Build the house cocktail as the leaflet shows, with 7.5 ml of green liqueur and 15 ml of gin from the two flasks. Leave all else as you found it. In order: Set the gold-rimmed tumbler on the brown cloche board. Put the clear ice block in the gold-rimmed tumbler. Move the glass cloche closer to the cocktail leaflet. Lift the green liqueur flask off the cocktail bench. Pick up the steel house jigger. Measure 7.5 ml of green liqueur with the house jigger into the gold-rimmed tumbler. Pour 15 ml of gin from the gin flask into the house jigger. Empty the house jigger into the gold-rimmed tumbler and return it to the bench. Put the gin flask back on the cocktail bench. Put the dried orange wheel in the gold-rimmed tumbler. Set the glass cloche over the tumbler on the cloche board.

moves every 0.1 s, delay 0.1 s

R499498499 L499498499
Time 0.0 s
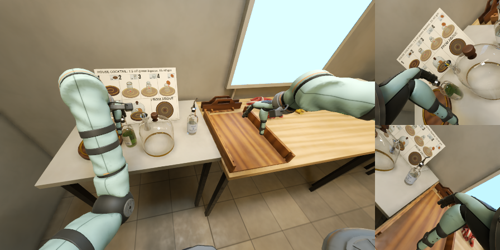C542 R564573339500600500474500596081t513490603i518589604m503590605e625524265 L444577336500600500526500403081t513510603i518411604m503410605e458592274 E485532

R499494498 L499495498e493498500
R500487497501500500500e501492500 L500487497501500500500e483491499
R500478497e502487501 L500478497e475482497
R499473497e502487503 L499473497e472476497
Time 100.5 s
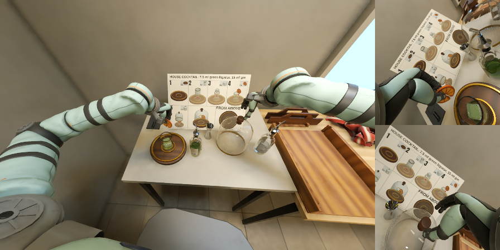C548 R556585344482598503516500599050t513508604i517570605m503570605e617543271 L476597343496600502458500409000t513467604i517455605m503455605e398568303 E513543

L507499484500481500500
L506504486500484500500
L505509489500488500500
L503511493500492500500
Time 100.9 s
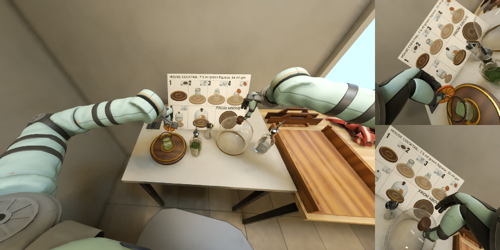C548 R556585344482598503516500599050t513508604i517570605m503570605e617543271 L479598338495600501480500402000t513467604i517455605m503455605e403566307 E513543

L502510495499496500500
hold
L500500499500499500500
hold
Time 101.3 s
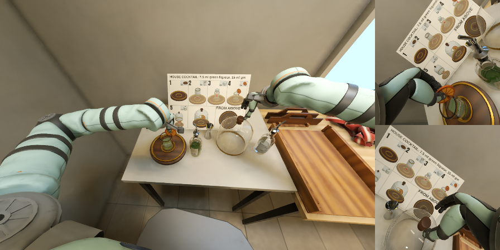C548 R556585344482598503516500599050t513508604i517570605m503570605e617543271 L480602336495600500488499401000t513467604i517455605m503455605e405568308 E513543

L500499499
hold
L499500499500500499500
L499502498500500498500
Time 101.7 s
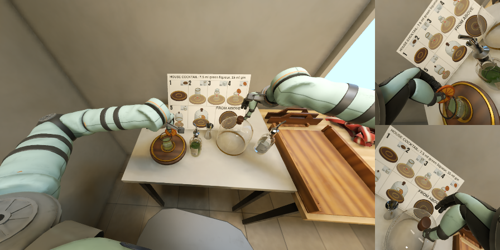C548 R556585344482598503516500599050t513508604i517570605m503570605e617543271 L480602336495600500488500401000t513467604i517455605m503455605e405568308 E513543

L499506498500500498500
L499509498501500498500
L499510499
L500510499e500512496
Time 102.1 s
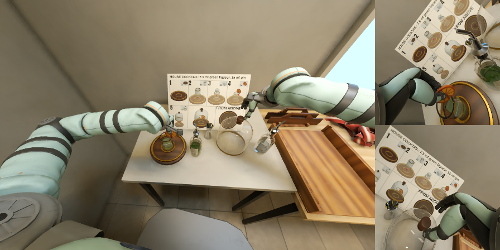C548 R556585344482598503516500599050t513508604i517570605m503570605e617543271 L480606336498600501488501401000t513467604i517455605m503455605e403571305 E513543

L500510499e501512496
L500509499
L500507499
L500504499
